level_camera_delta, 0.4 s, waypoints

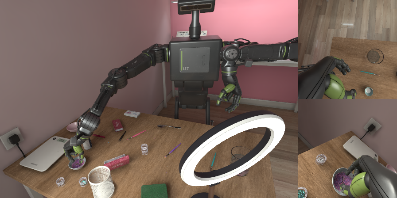R -377 580 594, 0 100 -8, -98 1 20, 14, tips 15 27 125, 15 67 125, 6 44 74, -10 40 66, -22 39 60. L 293 395 669, -56 77 -32, -78 -62 -13, 47, tips 15 -16 124, 24 -77 125, 6 -78 125, -10 -40 66, -21 -39 59. Base. Camera 621, -4 45 89, 100 8 0

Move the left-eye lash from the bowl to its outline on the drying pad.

R500506501500500500500t500500500i500500500m500500500r500500500l500500500 L500500500500500500499t500500500i500499500m500500500r500500500l500500500 B500500500
